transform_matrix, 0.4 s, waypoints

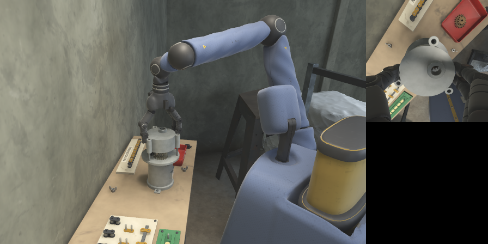R 480 156 220, 1 -1 -100, -21 -98 1, 108, tips 0 -67 177, 15 63 179, -15 64 178. Base. Camera -308 811 695, 66 -65 -38, -69 -72 4
matrix: 0.977 -0.213 0.005 0.480 -0.212 -0.977 -0.007 0.156 0.007 0.006 -1.000 0.220; gripper: 0.108; thumb: 0.000 -0.067 0.177; index: 0.015 0.063 0.179; middle: -0.015 0.064 0.178
base: 0.000 0.000 0.000

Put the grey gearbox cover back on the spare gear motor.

matrix: 0.977 -0.213 0.005 0.480 -0.213 -0.977 -0.006 0.155 0.006 0.005 -1.000 0.189; gripper: 0.093; thumb: 0.000 -0.040 0.176; index: 0.015 0.043 0.179; middle: -0.015 0.041 0.178
